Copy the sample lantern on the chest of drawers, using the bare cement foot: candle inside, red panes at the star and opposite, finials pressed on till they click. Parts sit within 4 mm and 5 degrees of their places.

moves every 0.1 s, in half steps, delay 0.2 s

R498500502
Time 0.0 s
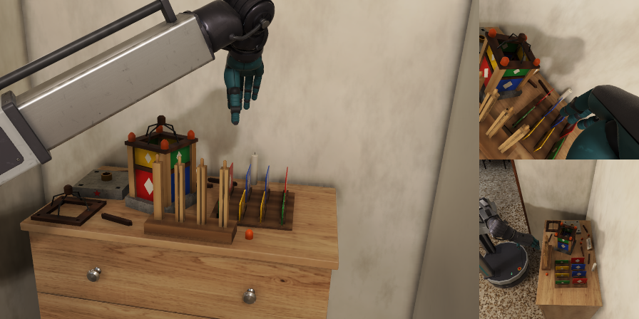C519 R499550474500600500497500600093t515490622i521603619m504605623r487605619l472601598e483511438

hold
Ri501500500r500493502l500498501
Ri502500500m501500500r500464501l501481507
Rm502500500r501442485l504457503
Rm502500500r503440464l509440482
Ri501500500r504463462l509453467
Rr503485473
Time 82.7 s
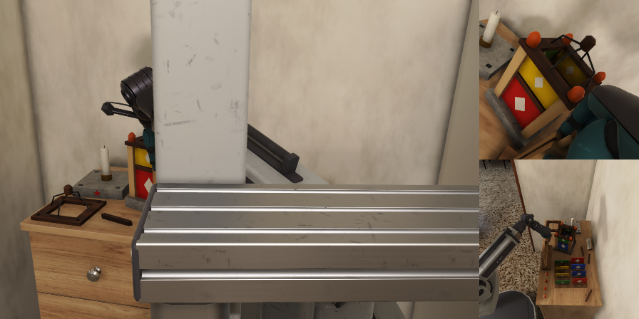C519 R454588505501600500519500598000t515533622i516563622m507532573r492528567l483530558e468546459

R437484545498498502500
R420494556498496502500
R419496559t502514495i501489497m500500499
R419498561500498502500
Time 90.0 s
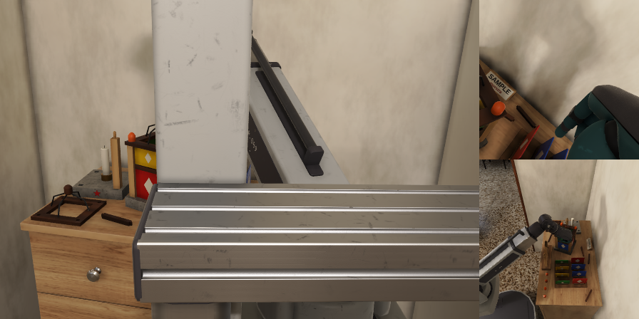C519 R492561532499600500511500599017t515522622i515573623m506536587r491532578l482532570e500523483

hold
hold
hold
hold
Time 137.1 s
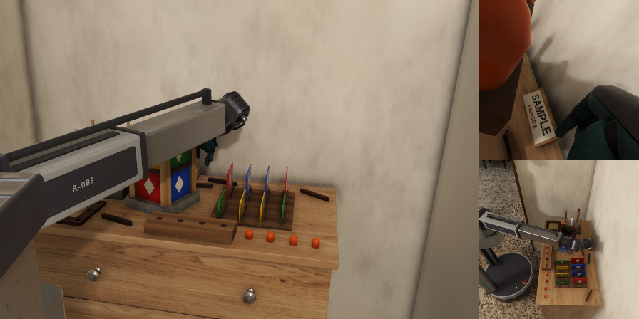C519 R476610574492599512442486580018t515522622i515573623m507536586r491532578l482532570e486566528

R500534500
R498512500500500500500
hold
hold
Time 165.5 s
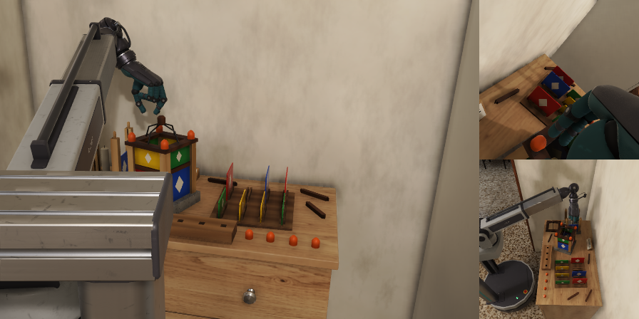C519 R444570562499600498599501490024t515528622i524567623m506567623r492532578l482532571e418527539

B503432501
B503434501
R500500500 B503438501
B503444501
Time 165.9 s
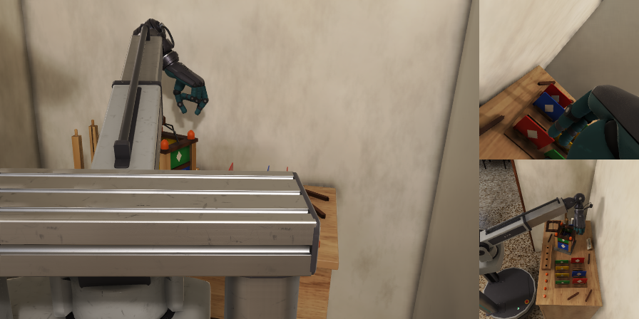C519 R472570565499600498599501490024t515528622i524567623m506567623r492532578l482532571e446527541

B502451501
B502459501
B501469500
B501479500
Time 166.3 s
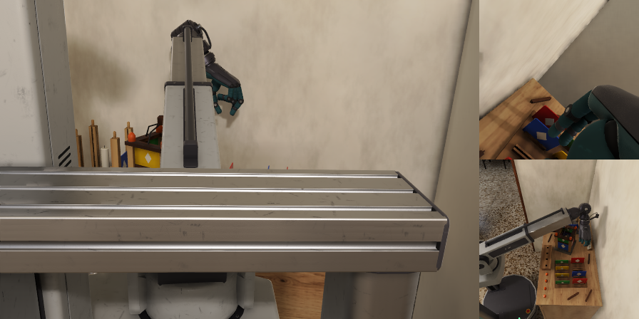C519 R494570567499600498600501490024t515528622i524567623m506567623r492532578l482532571e470527543

B501490500
hold
hold
hold
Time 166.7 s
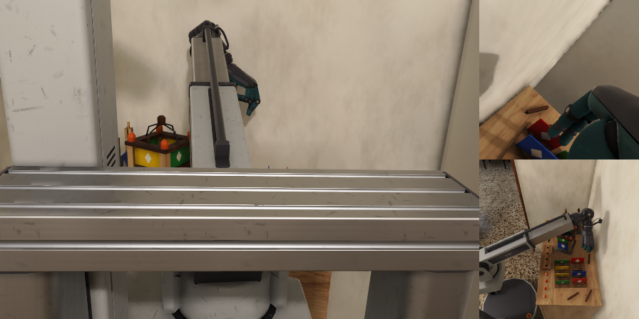C519 R506570568499600498600501490024t515528622i524567623m506567623r492532578l482532571e479527544

hold
R495514493500502500500
R485530484500504500500
R476550476500506500500
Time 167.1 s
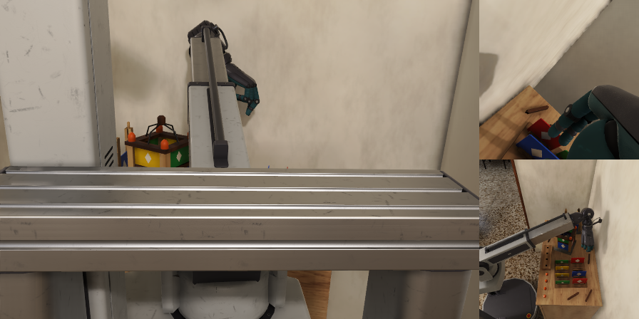C519 R505570568499600498600501490024t515528622i524567623m506567623r492532578l482532571e479527544

R473568470500506498500
R478586477500506498500
R488594488
R497592494
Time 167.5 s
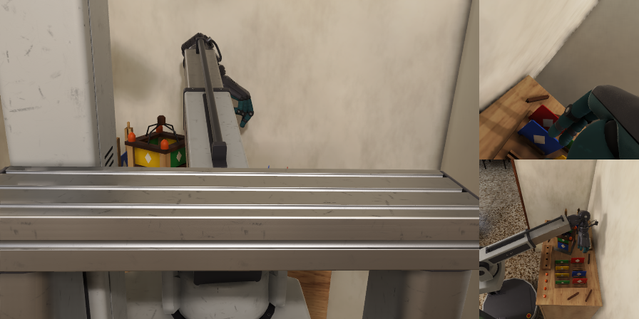C519 R500580563500600499599500487024t515528622i524567623m506567623r492532578l482532571e475536540

R500586498
R500566500
R502546500
R502522502
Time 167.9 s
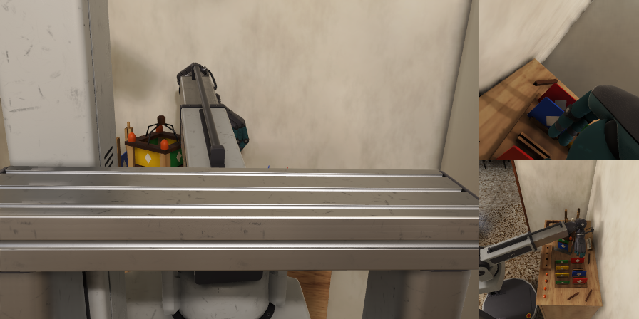C519 R498599561500600498599499485024t515528622i524567623m506567623r492532578l482532571e473553538

R502506502
hold
hold
hold
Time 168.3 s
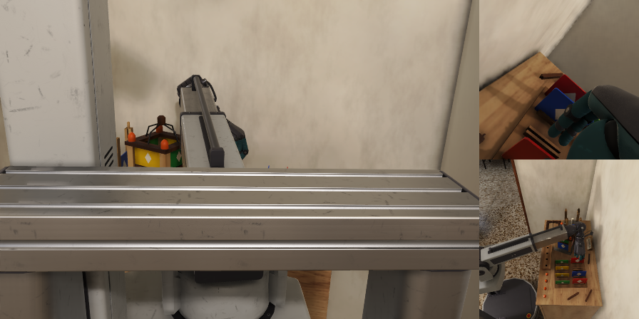C519 R498605561500600498599500485024t515528622i524567623m506567623r492532578l482532571e473558538

hold
R502500502
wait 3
R502512502t500503500i500497500m500496500
R500526500t500504500i500495500m500495500
R500532500t500504500m500495500
R502528500t500504500i500495499m500495500
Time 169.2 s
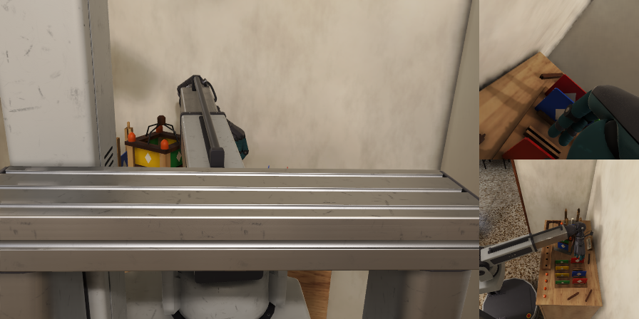C519 R498606561500600498599500485023t515528622i524566623m506566623r492532578l482532571e474559538

R502516502t500504500i500496499m500495500
Rt500504500m500495500
Rt500504500m500495500
Rt500503500i500501500m500495500
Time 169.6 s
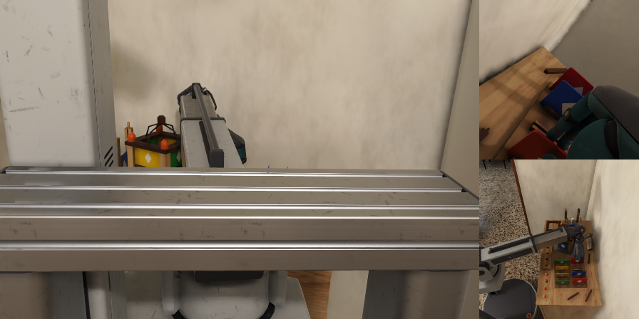C519 R498612561500600498599500485011t515534622i524560622m506559623r492532578l482532571e474564538

Rt499504500m500495500
Rt499504500
Rt500499500m500500499
Rt501503498i500503500m500497498l501500500
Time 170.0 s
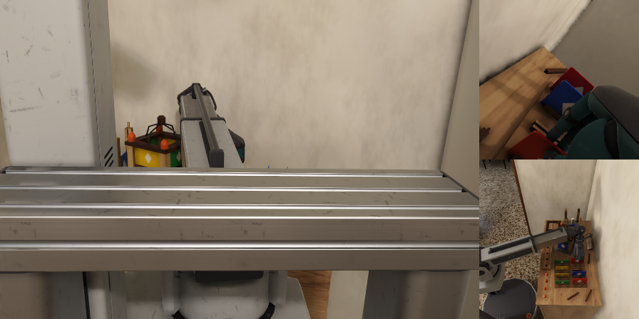C519 R498612561500600498599500485004t515537622i524560622m506554623r492532578l482532571e473564538

Rt501508497i499501500m500494497r500499496l501500497
Rt501512495i499498500m500493497l502499496
Rt501511496r500499496
Rm499493497r500499496l502499496
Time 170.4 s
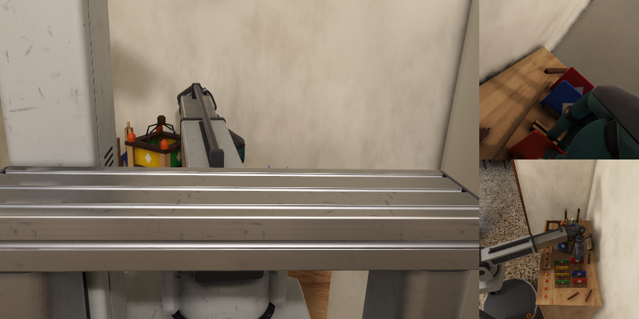C519 R498612561500600498599500485004t515538621i523562622m506553623r492531577l482532570e473564538

Rt501509497i498495499r500499496
Ri498495498m499492496
Ri499495499
Ri500496499
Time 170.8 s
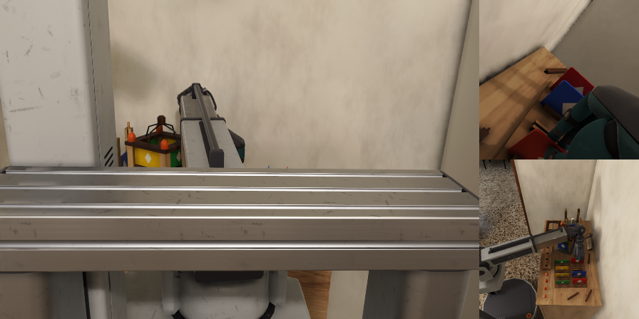C519 R498612561500600498599500485000t516540621i522558622m506554623r492530573l483531564e473564538

Ri500495498m499494497
hold
hold
hold
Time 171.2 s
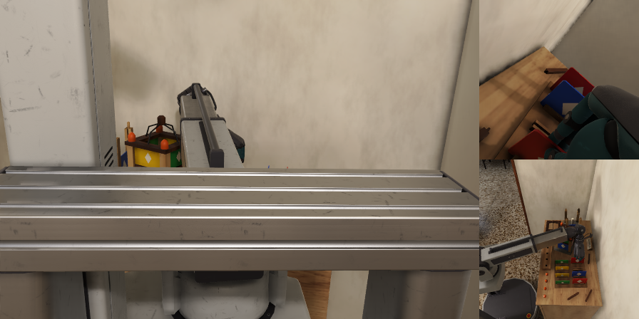C519 R498612561500600498599500485000t516540621i521554621m507553623r492530572l483530564e473564538

hold
hold
R502484500
R500464502
R489446506502494500500
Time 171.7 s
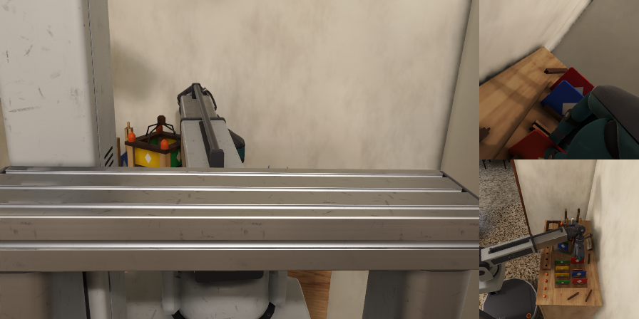C519 R498612561500600498599500485000t516540621i521554620m506553623r492530572l483530564e473564538

R474436515502488500500
R453436524500478500500
R436442531500468498500
R427450535500464498500
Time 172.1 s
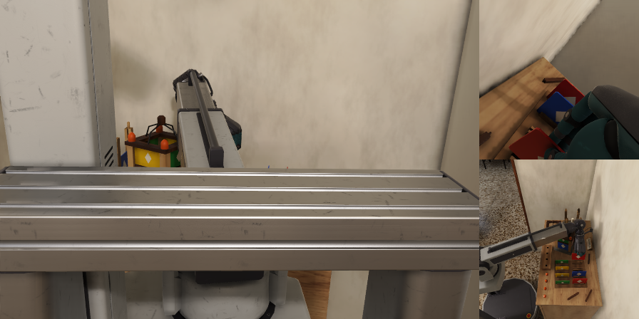C519 R494600563500600499600500491000t516540621i521554620m506553623r492530572l483530564e471555537

R425458537500464500500
R425460537500464500500
R427462537500464498500
R429462535500466498500
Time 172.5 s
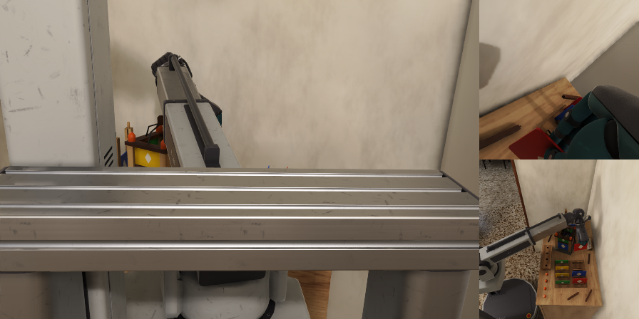C519 R479589571502600499599499517000t516540621i521554620m506553623r492530572l483530564e459546539

R434466532500468500500
R451474525500476500500
R467482518500482500500
R486490511
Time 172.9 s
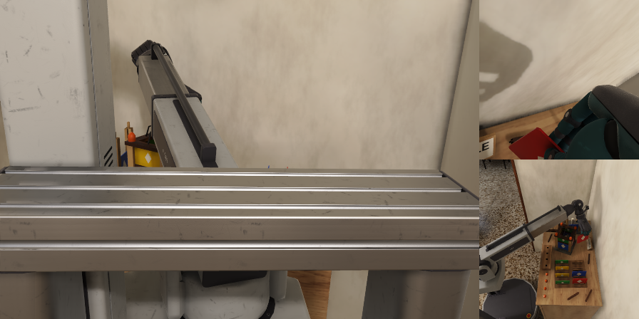C519 R464582577503600499591497540000t516540621i521554620m506553623r492530572l483530564e447539540

hold
hold
hold
hold
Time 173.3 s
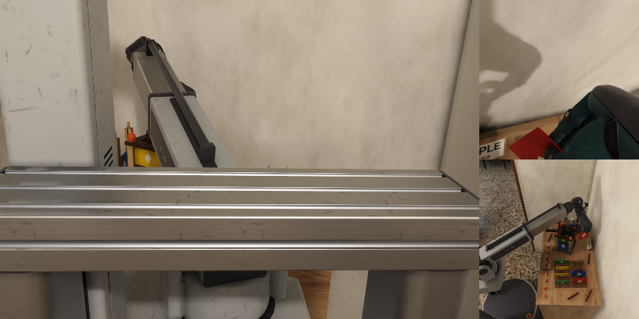C519 R461580579504600499589497545000t516540621i521554620m506553623r492530572l483530564e443537541

hold
B499504500
B498510500
B498511500
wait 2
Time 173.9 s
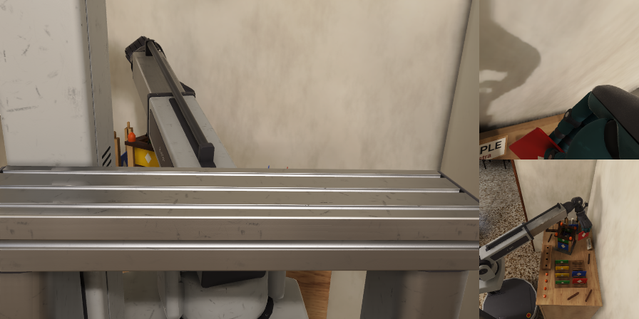C519 R459580579503600499589498545000t516540621i521554620m506553623r492530572l483530564e442537540

hold
hold
hold
hold
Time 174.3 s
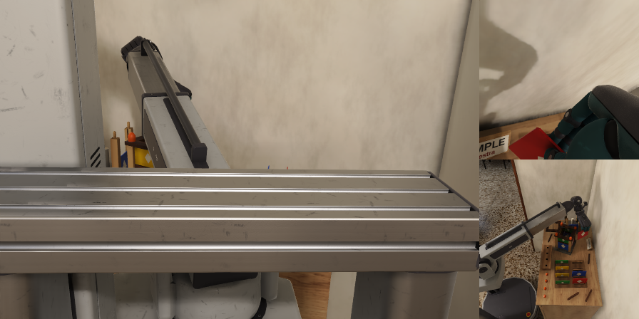C519 R458580578503600499589497545000t516540621i521554620m506553623r492530572l483530564e441537540

hold
R502482502
R500460500
R493434497500496500500
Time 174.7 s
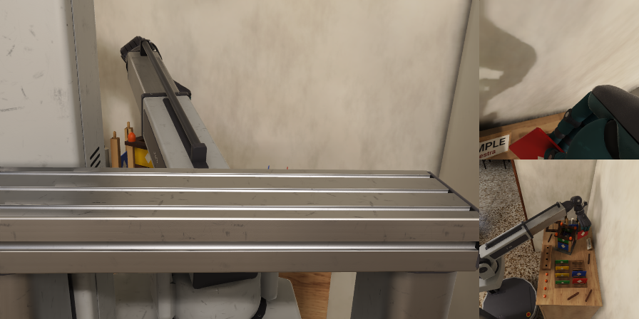C519 R457580578504600499589497545000t516540621i521554620m506553623r492530572l483530564e440537540

R485418495500490500500
R469412487500482500500
R454420482498476498500
R441438478498470498500
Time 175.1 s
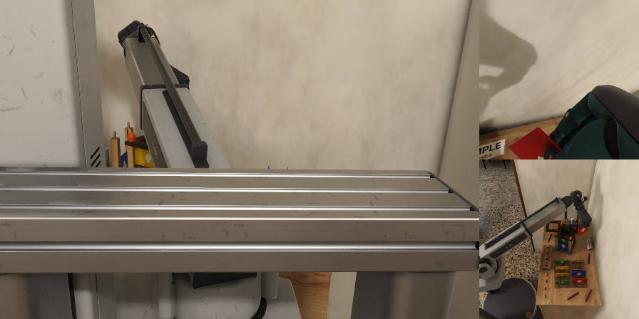C519 R456568578504600499588497548000t516540621i521554620m506553623r492530572l483530564e439526539

R435458477498468498500
R432474473498466498500
R432486473498466500500
R435494475498466500500
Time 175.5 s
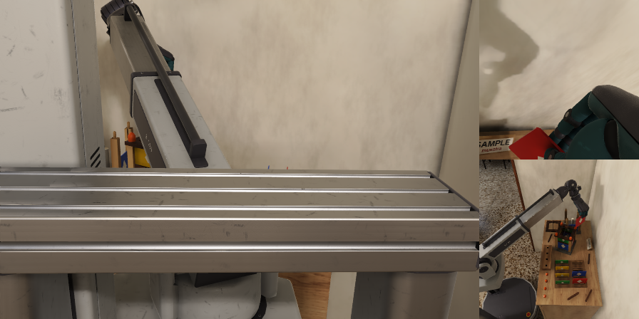C519 R443554573505600499576497565000t516540621i521554620m506553623r492530572l483530564e431514531

R435500475498466500500
R435504475498464500500
R434506473498464500500
R432508473498466498500
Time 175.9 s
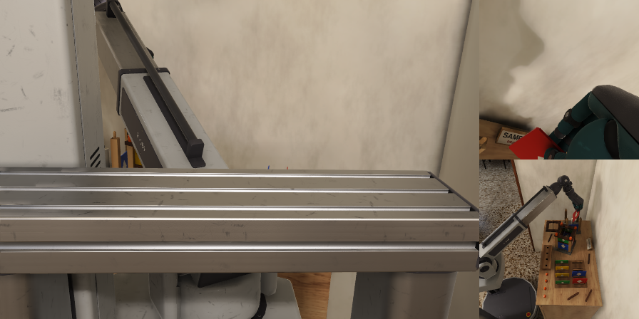C519 R429552567506600499557497582000t516540621i521554620m506553623r492530572l483530564e423513522

R433508475498466498500
R433512475496466501500
R435516477496466501500
R437524476498468500500
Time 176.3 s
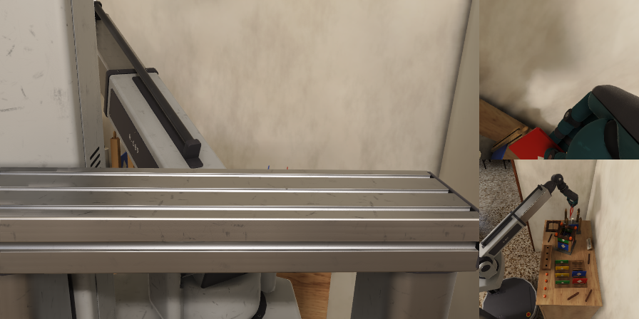C519 R414554561508600499534498594000t516540621i521554620m506553623r492530572l483530564e416514514

R443530477498472500500
R463536486498480500500
R485536495498490500500
R498522498
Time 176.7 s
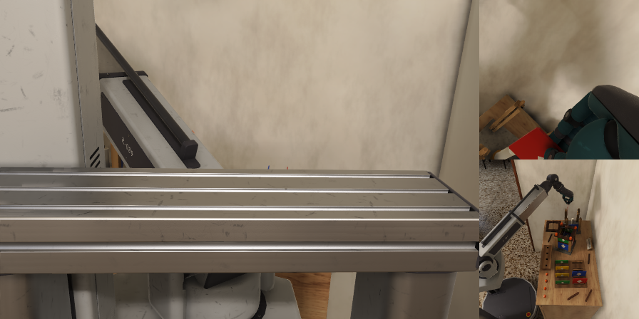C519 R401558556509600499513500599000t516540621i521554620m506553623r492530572l483530564e410518509

hold
R502500502
hold
hold
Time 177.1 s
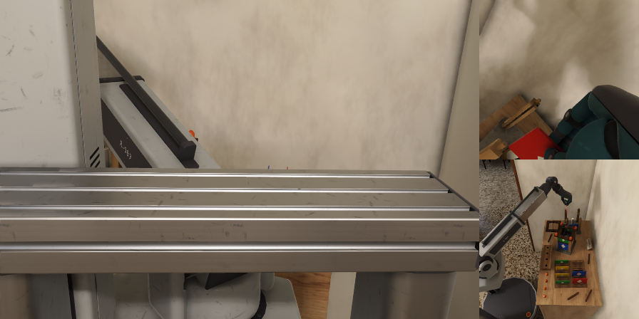C519 R398564555509600499507501600000t516540621i521554620m506553623r492530572l483530564e409522508

R502504502500498500500
R502508502498496498500
R502510502
R503510504498498498500
R502510502498496498500
